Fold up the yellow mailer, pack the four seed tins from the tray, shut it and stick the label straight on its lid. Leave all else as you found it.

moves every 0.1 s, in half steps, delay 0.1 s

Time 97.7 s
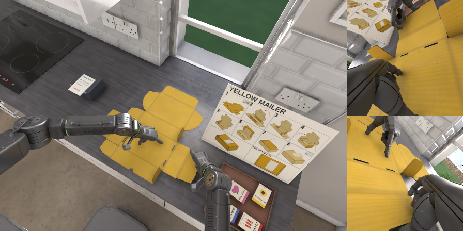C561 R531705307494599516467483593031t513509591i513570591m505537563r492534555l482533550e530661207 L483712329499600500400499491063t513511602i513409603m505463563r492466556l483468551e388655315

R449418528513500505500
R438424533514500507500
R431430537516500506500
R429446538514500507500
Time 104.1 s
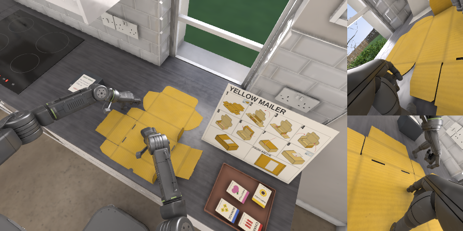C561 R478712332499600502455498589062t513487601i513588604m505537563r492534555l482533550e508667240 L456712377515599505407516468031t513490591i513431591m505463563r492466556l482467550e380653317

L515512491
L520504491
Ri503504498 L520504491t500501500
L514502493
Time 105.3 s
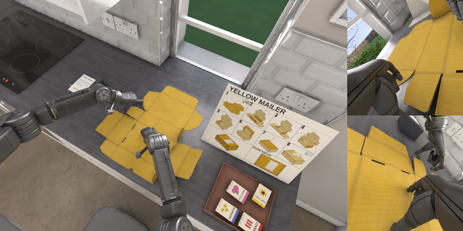C561 R478712332499600502455498589063t512487601i512588604m505537563r492534555l482533550e508667240 L460707375516599506407517468033t509492591i513431591m505463563r492466556l482467550e378650318

Rt501499500i504507497 L530460484505500487500t508497498
Ri504507497 L535464481505498487500
Ri504508497 L539470479503498488500t508497499
Ri504508496 L543478478502500486500
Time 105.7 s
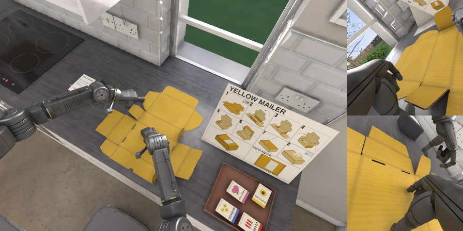C561 R478712332500600502455498589063t512487601i512589604m505537563r492534555l482533550e508667240 L464699372523597509408524468030t512489590i513431591m505463563r492466556l482467550e376649319

L543486478503500488500t507500499
L543500480502500490500
Rt502498499i505508496 L547510478t503503500
L552522473t501504500
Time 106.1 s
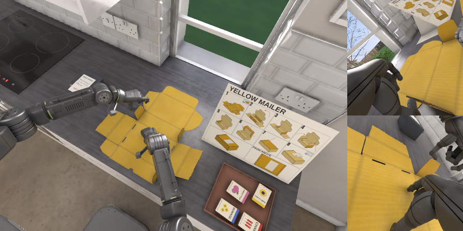C561 R478712332500600501455499589063t512488601i513590604m505537563r492534555l482533550e508667240 L471696369528595510410530469027t518486590i513431591m505463563r492466556l482467550e377650319

L557532471t501506501
L561542469t500508501
L561534469t499505500
Ri503507496 L551540472t498503499
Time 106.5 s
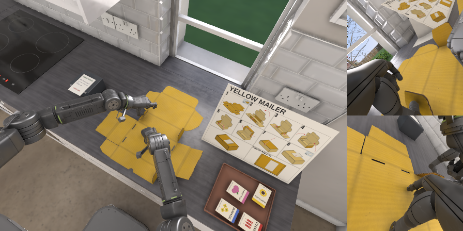C561 R479712332499600501455499589063t514488601i514590604m505537563r492534555l482533550e508667240 L481701364528595510410530469033t518492591i513431591m505463563r492466556l482467550e385653317

L540544477t497502499
Rt500498499i502508496 L528544485t496501499
L518536491t496500499e526508490
Rt500498499 L509524496e515502495
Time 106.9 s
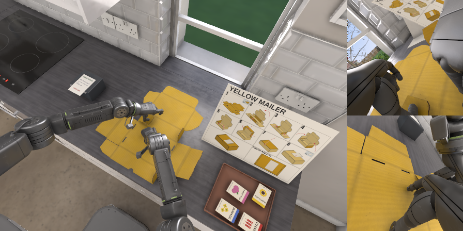C561 R479712332499600501455499589063t513488601i514590603m505537563r492534555l482533550e508667240 L487708360529595510410530469034t513493591i513431591m505463563r492466556l482467550e391655314

Ri502508496
Rt500498500 Lt499499499
Rt499498500
L501502502
Ri502508496
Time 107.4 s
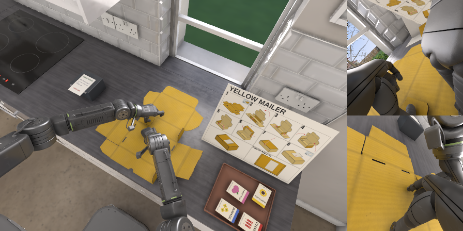C561 R478712332500600501455499589063t513488601i513590603m505537563r492534555l482533550e508667240 L487709360529595510410530469032t511491591i513431591m505463563r492466556l482467550e392655314

Lt501500499
L488484508
Ri502508496 L468452517
L441430525500502500500t501501499
L417426526
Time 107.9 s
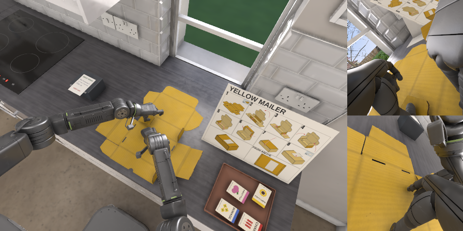C561 R478712332499600501455499589063t513488601i513590603m505537563r492534555l482533550e508667240 L484705361529595510410530469031t512490591i513431591m505463563r492466556l482467550e386653316

Ri502508496 L400442509499504503500t501501500
Ri502508496 L390464488498502505500
Ri502508496 L387484467497500508500
Ri502508496 L387498452495498509500
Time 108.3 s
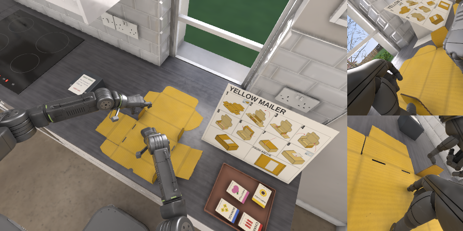C561 R478712332500600501455499589063t513487601i513590603m505537563r492534555l482533550e508667240 L468696362527596510409529470032t513491591i513431591m505463563r492466556l482467550e367650318

L391508443494498510500
Rt500499499 L398518433494500510500e395482474
L407530424494500510500
L415540418494500511500
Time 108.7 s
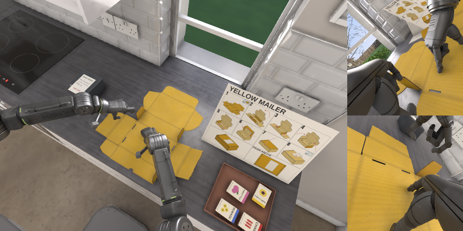C561 R478712332500600501455499589063t512488601i512590603m505537563r492534555l482533550e508667240 L449697352522597508408523468032t513491591i513431591m505463563r492466556l482467550e349648314

L421546416496500511500
L426548418496502511500
Ri503507496 L440550429495502509500
Ri503507496 L460552453
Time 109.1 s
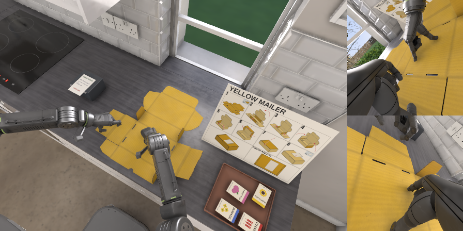C561 R478712332500600501455499589063t512488601i512591603m505537563r492534555l482533550e508667240 L436704338516598507407518468032t513491591i513431591m505463563r492466556l482467550e337647307

L480550472
L498546486
L509534491
L516520492
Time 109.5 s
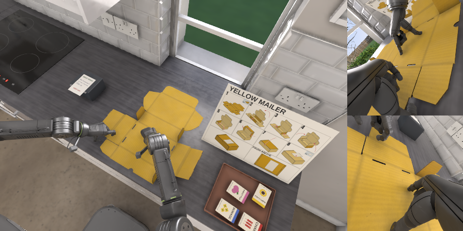C561 R478712332500600501455499589063t512488601i512591603m505537563r492534555l482533550e508667240 L432712333515599505407516468032t513491591i513431591m505463563r492466556l482467550e337650305

L519508493
L520502491
Rt501498500 L518502491
Ri504507497 L513500494
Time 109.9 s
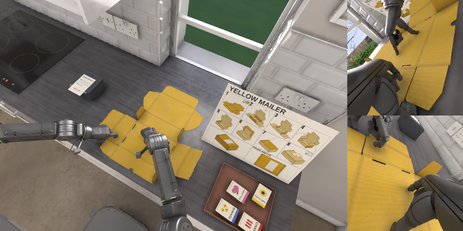C561 R478712332500600501455499589063t512488601i512591603m505537563r492534555l482533550e508667240 L435713332514599505407515468032t511492591i513431591m505463563r492466556l482467550e338652305

L512496497t502499500
Ri504506497 L510492498t503498500
Ri504506497 L510484498t504497500
Ri504506497 L512476497t505497499
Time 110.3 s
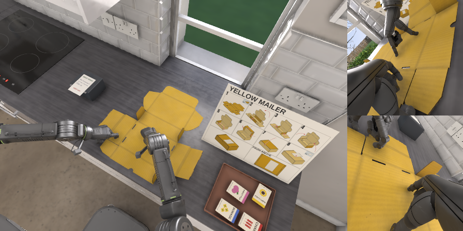C561 R478712332500600501455499589064t512487601i513591603m505537563r492534555l482533550e508667240 L435712331514599505406515468034t509493592i513431591m505463563r492466556l482467550e338652305

L514468496499498498500t505496499
L519462493501498493500t506496498
L522458490502500490500t506495498
Rt503499500 L527458487503500488500
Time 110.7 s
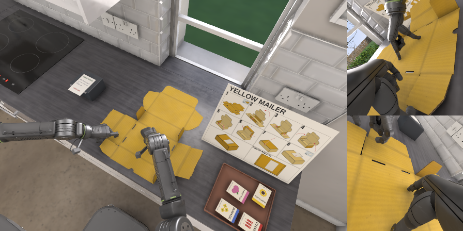C561 R478712332500600501455499589064t511487601i512590603m505537563r492534555l482533550e508667240 L436707331516599506407517468033t510493592i513431591m505463563r492466556l482467550e337650305

L533462485505500487500t507495498
L538466482504500485500t507496498
Rt504499500 L542472480504498485500
Rt505499500 L543480480504498485500
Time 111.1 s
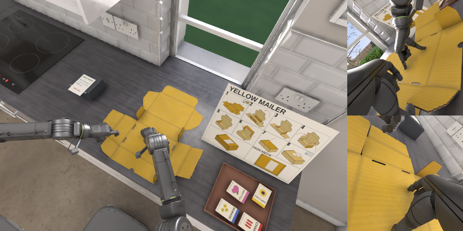C561 R478712332500600501455499589064t510487601i512591603m505537563r492534555l482533550e508667240 L440699328523597508408524469030t512489590i513431591m505463563r492466556l482467550e337651305

Ri505506497 L544492481503498488500
Rt506499499 L544504481t503502500
L547514478t501504500
Ri504505497 L556526474t500505501
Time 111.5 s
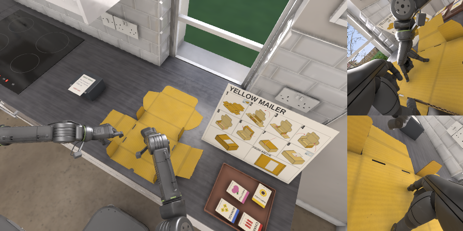C561 R479712332500600501455499589063t511488601i513591603m505537563r492534555l482533550e508667240 L447696325528595510410530469026t517485589i513431591m505463563r492466556l482467550e341655304

L562536471502500499500t499507501e553550491
Rt506497500i504504498 L563536470t498507500
L556536469t497504500
L547542473t497503499
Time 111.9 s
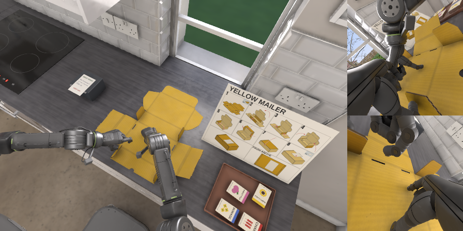C561 R479712332500600501455499589064t513488601i514591603m505537563r492534555l482533550e508667240 L457701320528595510410530469032t516491591i513431591m505463563r492466556l482467550e350663302

L534544479t498502499
L524540486t499501499
Ri503505498 L514530491t499500499
Ri502505498
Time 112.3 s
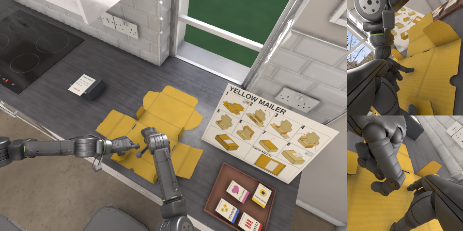C561 R479712332500600501455499589064t513487601i514591603m505537563r492534555l482533550e508667240 L463708316529595510410530469034t512493591i513431591m505463563r492466556l482467550e355669299

hold
Ri502504498 L501502502t501500499
hold
Ri502503498 Lt501499499
L498500501500502500500t501497499i500503500
Ri502504498 L495490498506510504500t501495500i501505500
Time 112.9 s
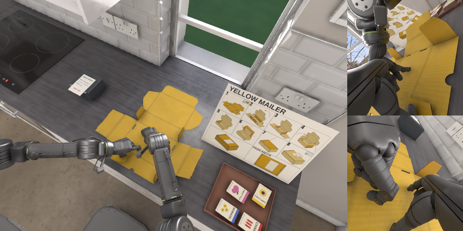C561 R479712332500600501455499589064t513487601i513590603m505537563r492534555l482533550e508667240 L463709316529595510410531469032t513491591i513431591m505463563r492466556l482467550e355669299

L489480494512520507500t501495500
L480468494516528510500t500495500i500505500
Rt504499500 L469464499519532511500t500496500i500505500
L456464505519534513500i500505500
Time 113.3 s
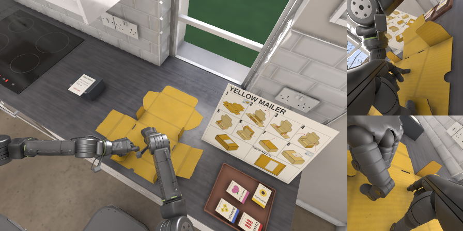C561 R479712332500600501455499589064t513487601i513590603m505537563r492534555l482533550e508667240 L461706315526596514406528482023t513485591i513437591m505463563r492466556l482467550e353663304

L447470509519534513500i501505500
Ri501504498 L439480516519536513500t501499500i501505500
L433488518519536513500t501498500i501505500
L439494516519534513500t501496500i501505500
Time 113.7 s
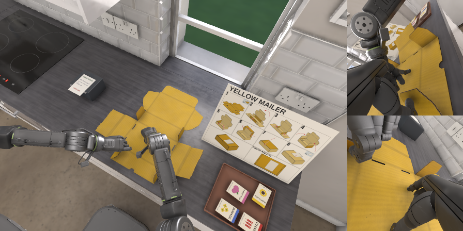C561 R479712332500600501455499589064t512487601i513590603m505537563r492534555l482533550e508667240 L452701317523595520403522504017t514483591i515443591m505463563r492466556l482467550e345651310

L449498513519534513500t500496500i500505500
Ri502505498 L467502505518534514500t500496500i500505500
L483504497518532514500t500496500i500505500
L492504493517530512500t500496500i500505500
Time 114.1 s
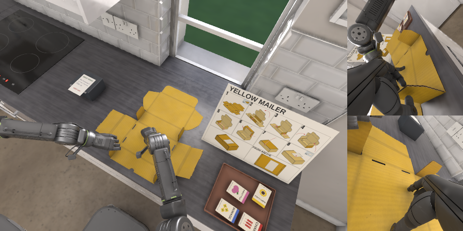C561 R478712332500600501454499589064t512487601i512590603m505537563r492534555l482533550e508667240 L444700319520594527404513526010t514478591i515449592m505463563r492466556l482467550e342643312

L498504490516528510500t501496500i501505500
L501502493511520508500t501496500i501505500
Ri503504498 Lt500496500i501505500
L504500498t500496500
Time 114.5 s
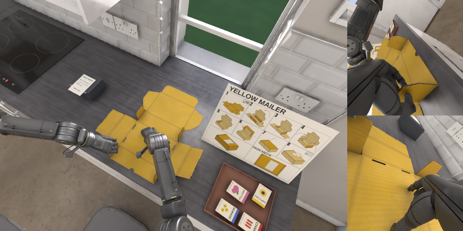C561 R479712332500600501454499589064t512487601i512591603m505537563r492534555l482533550e508667240 L443701318519593532409505541002t515473591i516454592m505463563r492466556l482467550e343641314

Rt504499499i503504498 Lt500496499i500503499
Ri503504498 Lt500495499
L501500502t500500499
L503498507t501493496i502508495m500500498r500500499l500500499
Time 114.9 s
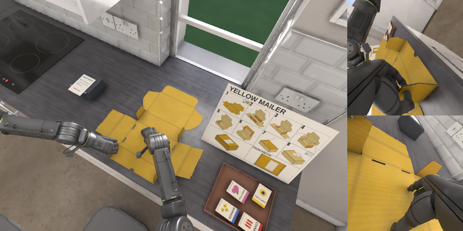C561 R479712332500600502455498589064t512487600i513591603m505537563r492534555l482533550e508667240 L443701318519593532409504541000t515470591i516457592m505463563r492466556l482467550e344641314

L507494514498500501500t502486491i503514489m500500497r500500497l500500498
L513490523495500503500t503481487i505517485
L516488530493500503500i504517486m500500497l501500498
L522488538491500504500t503480487i505518485r500500498l501500498
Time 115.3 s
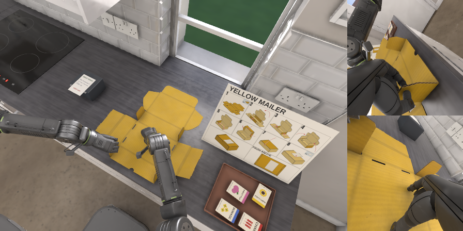C561 R479712332500600502455498589063t512488600i513591603m505537563r492534555l482533550e508667240 L445700320518593530409504541000t515470590i516458591m505463560r492466553l482467549e346640315

L525492548490498502500i504518485m500500497r500500498
L527498553490498502500r500500498l500500498
Rt504498500 L528506555491500504500e542494520
Ri503503498 L528514555491500504500m500500498r500500498l500500498
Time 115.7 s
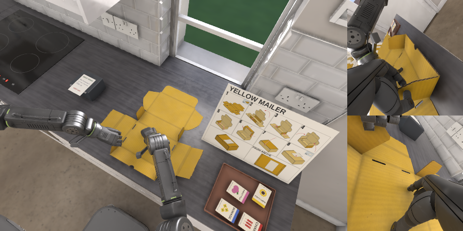C561 R479712332500600502455498589063t512488600i513591603m505537563r492534555l482533550e508667240 L448698326516595525409505541000t515470590i516458591m505463556r492466551l482467546e351639318

L527522553491500504500
L525530548491500504500t501480487m500500498r500500498l500499498
L522532543491500504500
L518532534493498503500
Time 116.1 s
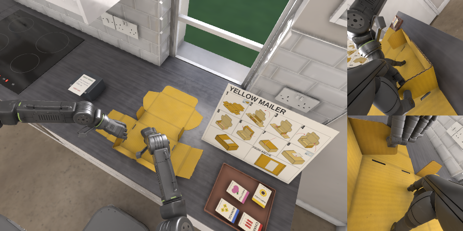C561 R479712332500600501455499589064t512487601i513590603m505537563r492534555l482533550e508667240 L452701334514597519409505541000t516470590i516458591m505463554r492466549l482466544e358640320

L515530528495498503500m500499499r500499499l500499499
L512526521495500503500
L509524518
L506516513498500501500
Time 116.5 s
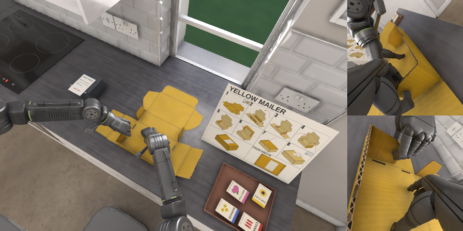C561 R479712332500600501455499589064t512487601i513591603m505537563r492534555l482533550e508667240 L454706338512598515409505540000t515469590i516458592m505462553r492466548l482465543e363643320

L504510509i504518484r499499499
hold
hold
hold
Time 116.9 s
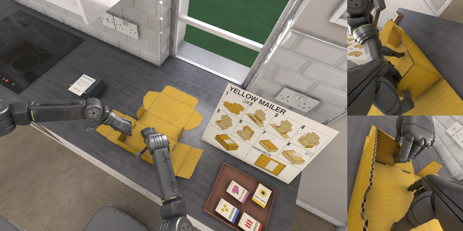C561 R478712332500600501455499589063t511488601i512591603m505537563r492534555l482533550e508667240 L455707338512598515409505540000t515470590i516458591m505462552r491465547l482465543e363643320

L501504506t501489494i502510493
Ri504503499 L500500504t500499500i500501500
L500496504t500501500i500499500
L500494504t500502500i500498500
L501492502t500503500i500498501
L499492503498498501500t500503500i500497501
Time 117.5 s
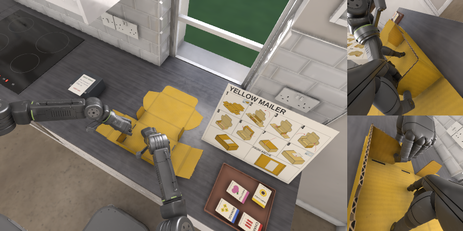C561 R479712332500600501455499589064t512487601i513591603m505537563r492534555l482533550e508667240 L455706339512598515409505540000t515471590i516457592m505462552r491465547l482465543e363643321

L496488515490488502500t500508500i499489500m500501504r500500502l500501502
L491482533482476504500t499512500i498484499m500501506r500501503l501502503
L485478547476468505500t498515501i497482499r500501506l501502504
L474478552475464503500t498513503i497484499m500500505l500501503
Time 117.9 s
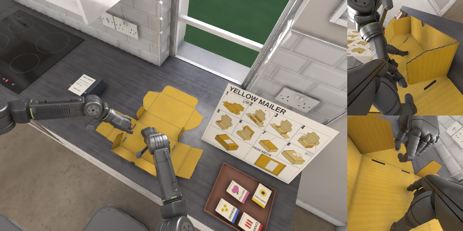C561 R479712332500600501455499589064t512487601i513591603m505537563r492534555l482533550e508667240 L454703342509599510406506532016t515481590i515444592m505463557r491466549l482467545e363641321

L454486557480460500500t498509502m500500504l500500502e473484499
Ri502503499 L432494563486456498500t499503500r500500502l500500501e453484493
L414502567493454494500t500500498i500498500m500500502l501500501e437486488
L404508567497454493500t500499498r500500502l501500501
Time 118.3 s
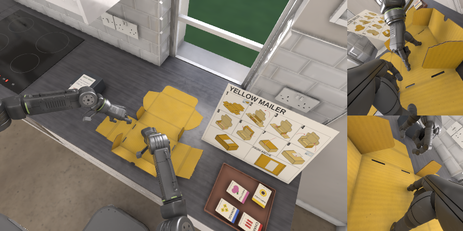C561 R479712332500600501455499589064t512487601i513591603m505537563r492534555l482533550e508667240 L446701351508600500401508508032t513491592i513431591m505463561r491466554l482467548e356639320

Ri502502499 L405520562500456491500l500500501
Ri503501499 L413532554500458491500l500500502
Ri503501499 L440546537501468493500l500500501
L466554521502480495500
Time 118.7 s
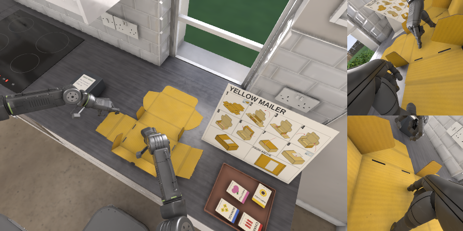C561 R478712332500600501455499589064t512487600i513590603m505537563r492534555l482533550e508667240 L430704362513599502402513483032t513491591i513431591m505463562r491466555l482467550e346640316

L492552506501490497500
L505544497
Ri503502499 L514528493
Ri503502499 L516514492
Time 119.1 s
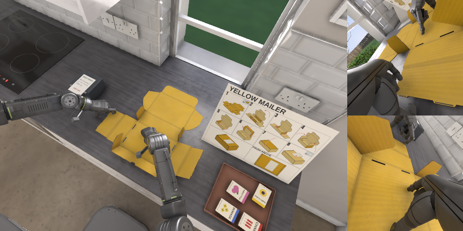C561 R479712332500600502455498589064t512487600i513590603m505537563r492534555l482533550e508667240 L428713363515599503404515477031t513491591i513431591m505463562r491466555l482467550e348644315

Ri503503499 L518504491
L517502490
L514500493
L509498496t501501500
